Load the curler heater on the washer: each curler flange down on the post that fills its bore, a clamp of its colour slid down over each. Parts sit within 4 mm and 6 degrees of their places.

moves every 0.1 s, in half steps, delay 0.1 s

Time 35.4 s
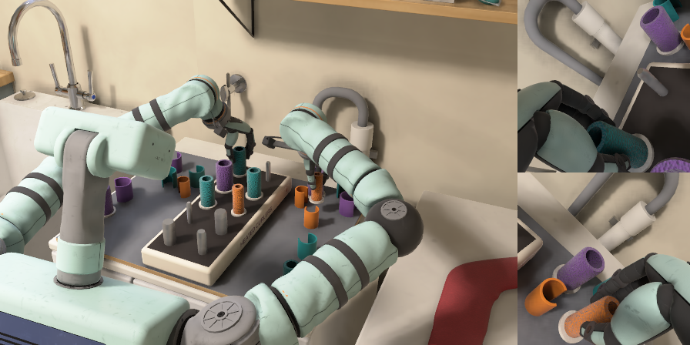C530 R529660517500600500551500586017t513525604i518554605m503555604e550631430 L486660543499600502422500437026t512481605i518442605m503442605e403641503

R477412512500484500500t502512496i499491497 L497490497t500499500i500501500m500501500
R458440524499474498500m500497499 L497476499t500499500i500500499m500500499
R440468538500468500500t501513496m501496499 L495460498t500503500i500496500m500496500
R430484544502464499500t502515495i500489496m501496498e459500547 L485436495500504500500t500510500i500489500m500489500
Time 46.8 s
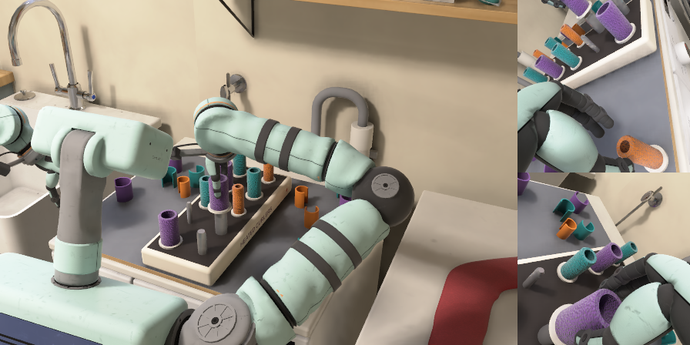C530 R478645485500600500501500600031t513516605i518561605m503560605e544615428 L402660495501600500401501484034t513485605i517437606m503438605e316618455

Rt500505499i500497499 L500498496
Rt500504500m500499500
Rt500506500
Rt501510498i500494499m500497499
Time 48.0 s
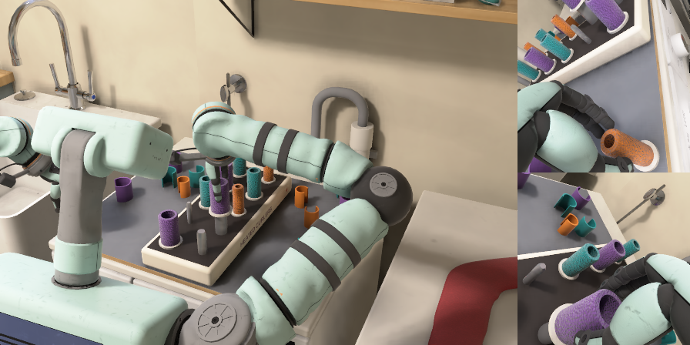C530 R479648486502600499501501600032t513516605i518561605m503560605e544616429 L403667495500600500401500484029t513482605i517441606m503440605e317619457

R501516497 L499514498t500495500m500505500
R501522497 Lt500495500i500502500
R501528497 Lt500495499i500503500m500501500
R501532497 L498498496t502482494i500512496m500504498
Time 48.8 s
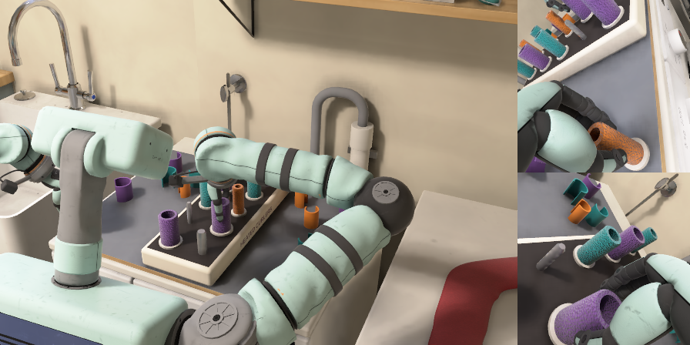C530 R479659486502600499501501600032t513516604i518561605m503560605e545621431 L403669495500600500401500483016t512475604i517446605m503447604e317619457

Rt500501500i500499500m500499500 L524434494500486500500t502483494i500514495m501505498
R501496497t500499500i500501500m500501500 L539426495500482500500t502486496i499511496m501503499e515614619
R502494499t500498500i500502500m500502500 L556434499500480500500t502490497i499509497m500502499e547626656
R500488500t500498500i500502500m500503500 L572444502502480499500t502493499i499506498m500501500e590564638
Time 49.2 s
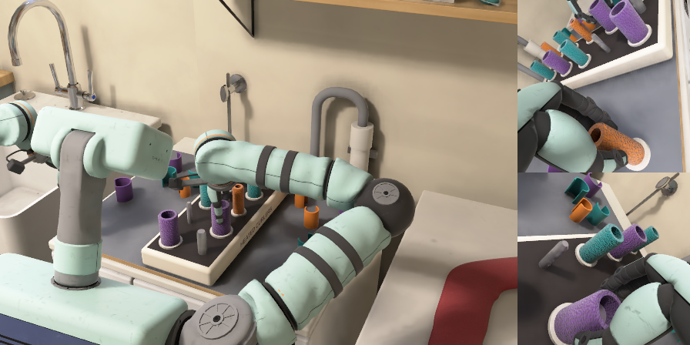C530 R479660485502600499501500600034t513514605i518562605m503561606e546622431 L409656495500600499404500472016t512476604i518446605m504447604e317629468

R503474497500496500500t500497500i500503500m500503500 L589452495502480499500t501494499m500501500e606510610
R508458488500488500500t500498500m500503500 L597462488502478499500m501500500
R518440475501478502500 L599472489502478499500
R532436463501472502500t500501500i500501500m500503500 L598480492502480499500
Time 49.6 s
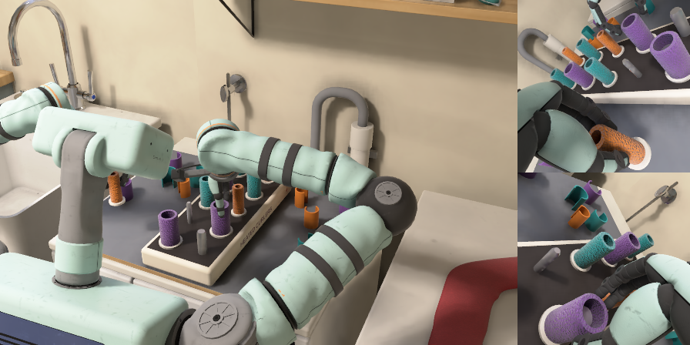C530 R480654485503600499494501600041t513511605i518565605m503564606e546620429 L428647495499600500410499457018t513477605i518447605m504447605e338635493

R553460445501468502500t500501500 L599488493499480498500
R567486431498468501500 L599494493499478498500t501492498m499501500
R573500424498468501500 L597496494501478497500t502491498i500507498
R570506423498468501500 L585496495501482497500
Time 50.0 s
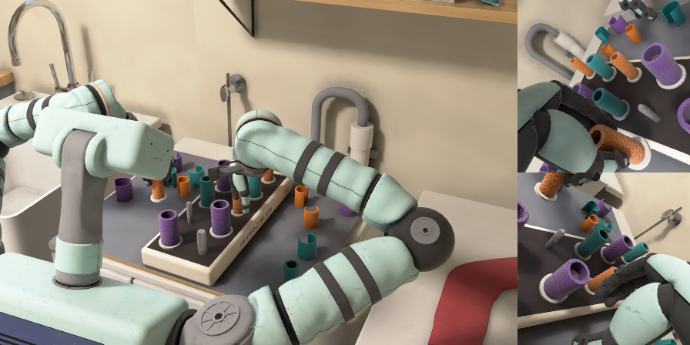C530 R492647472502600500471500596041t513512605i518566605m503567606e555623412 L450645494499600500417499444018t513477605i518447605m504447605e362628502

R568514424498466501500m500499500 L561498496501486497500
R565522427498466501500 L536500498
R559534434498468501500 L513500499499496498500
R548542448498472501500 Le506512504
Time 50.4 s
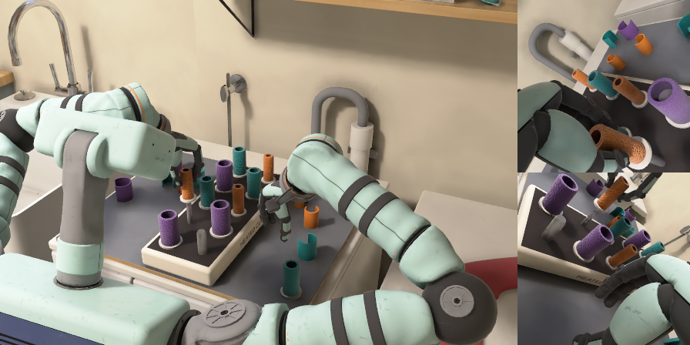C530 R507651457501600501448500585041t513512605i518566605m503566606e560627383 L462645493499600500423500437018t513477605i518447605m503447605e377623502

R528540469498480501500 L496498500t501493498
R512530486499488498500 Li499506498
R505514496499494498500
R499502498 Lt501491498i499507498
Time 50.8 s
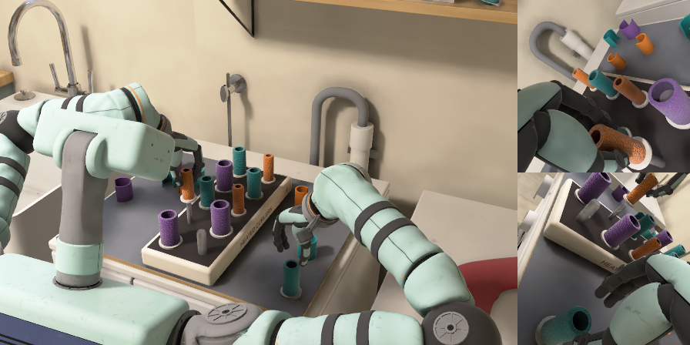C530 R513659451500600501437500578041t513512605i518566605m503566606e555625367 L462645493500600500423500436018t513477604i518447605m503447605e377624503

Lt501489497i499509497m501502499
Lt501488497i500510497
Lt501487497
Li500511497m500503499
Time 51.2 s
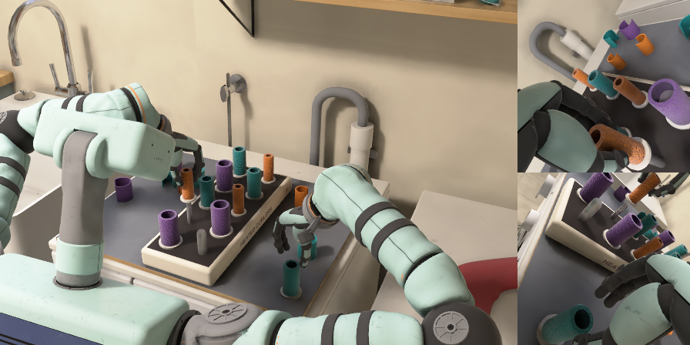C530 R513659451500600500437500578041t513512605i518566605m503566606e555625367 L462645493500600500423500436017t513477604i518447605m504447605e377624503

L496496502i499510497
R497498499 Lt502489497i499509497m500502499
Lt502490498i499508498
Lt502492498i499507498m500501500
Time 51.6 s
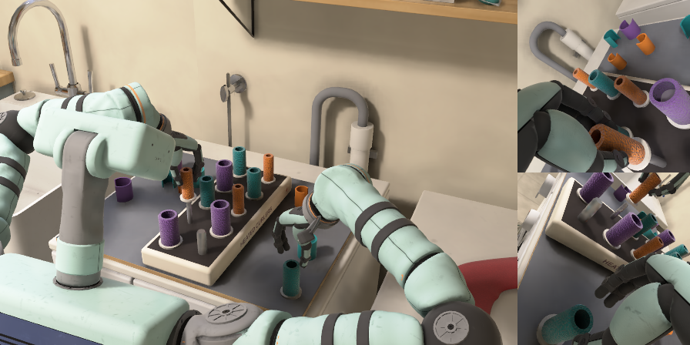C530 R513660451500600500437500578041t513512605i518566605m503566606e555625367 L462645494500600500423500436017t512477604i518447605m504447605e377624503

Lt502493498i499506498
Lt501494498i499505498m500499500
R497502499 L497500497t501495499
R496510500 L497502497497500497500t501493499i500507499m500501500
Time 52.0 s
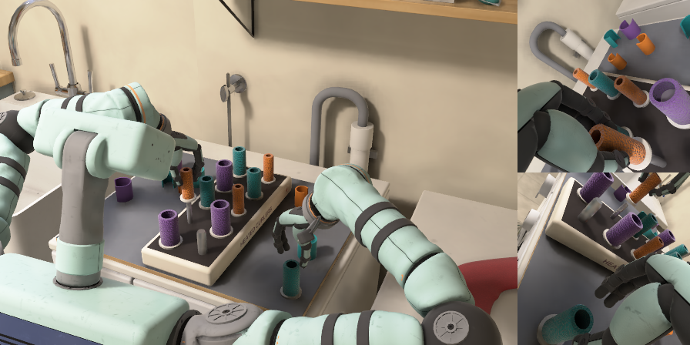C530 R513660451500600500437500578041t513512605i518566605m503566606e555625367 L462645494500600500423500436018t513477604i518446605m504447605e377624503

R496520500 L497504499495500498500t501489497i500509497m500503499
R496530500t500501500i500499500m500498500 L497508499t502485496i499512497m500504499
R497532499t500505500i500495500m500494500 L497510499t502487497i499510497m500503499
R497528499 L497510499t501489497i499508497m500502499
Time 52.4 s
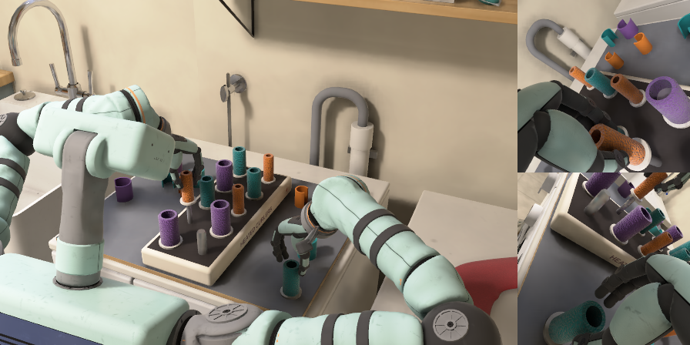C530 R512666451500600500437500578040t513513605i518565605m503565606e555625367 L462647493501600498423499436017t513477604i518447606m504448605e377626503

R497518497t500505500i500495500m500494500 L497514497t501491498i500507498m500501500
R497510497t500505500i500495500 L497518497t501494499i500506498m500500499
R499502498500500500500t500505500 L497524499
Rt500507499i500496499m500497499 L497530499t501495499i499505499m500501500
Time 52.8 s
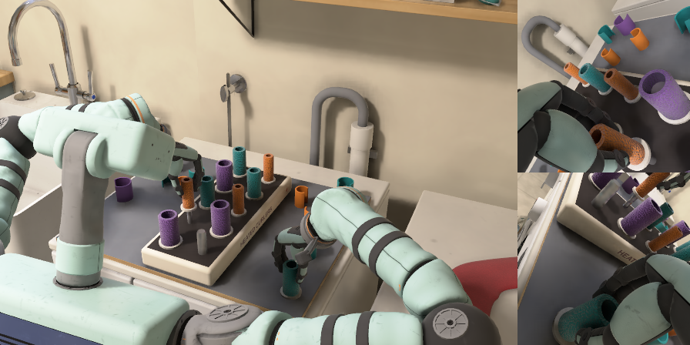C530 R512670451500600500437500578027t513518605i518559605m503558606e555625366 L462651493501600498423499436018t513477605i518447605m503447604e376628504

R497498499t501515496i499490498m501493498 L497532499t501494498i499505498
Rt502520494i499487496m501492497 L497530499t501492498i499506498
R497486499t501515496i500490498m500494498 L497524497t501493498i500506498
R496472500t501511497i500493498m500496498 L497516499t500492498
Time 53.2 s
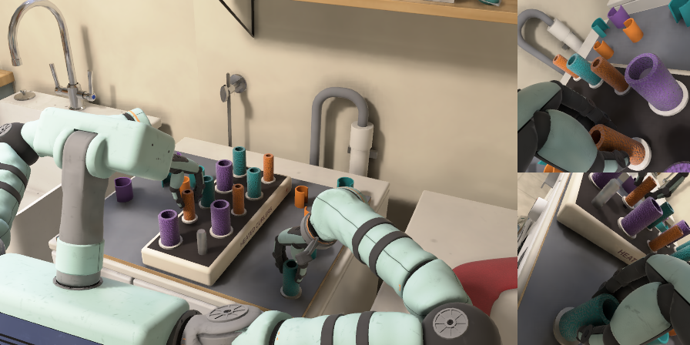C530 R512670451500600500437500578024t513521604i518557605m504557605e555625366 L462659493501600498423499436018t513477604i517447605m503447605e376632505

R488450503t500508498i500495499m500497499 Lt500497500i500503500
R477428507t500505499i499497499 Lt500501500i499500500m500499500
R460422514 L497494499t500501500i500499500
R444428521e522508590 L497492499t500502500i500498500m500498500
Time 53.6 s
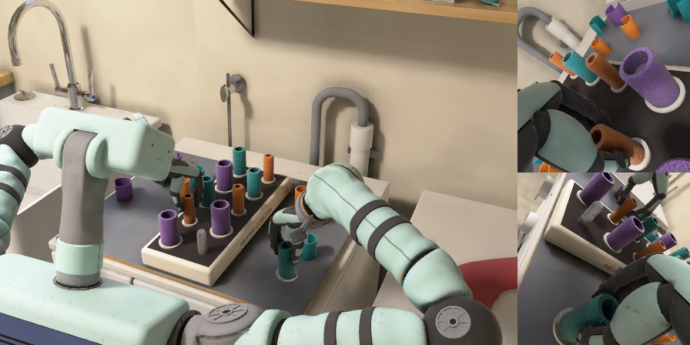C530 R509658453500600500437500578025t513520604i518557605m503557605e557626370 L462660493501600498423499436020t513479605i517446606m503447605e376633505

R429442527t500507498i500496499 L497480499t500502500i500498500m500497500
R418456532t501508498i500495499 L497466499t501500500i500500499m500499500
R412470534t501509498 L494450511500504500500t500505500i500494500m500493500e499492498
R408480534t501511497i500493498m500496498 L488434529502508499500t500510500i500488500m500488500
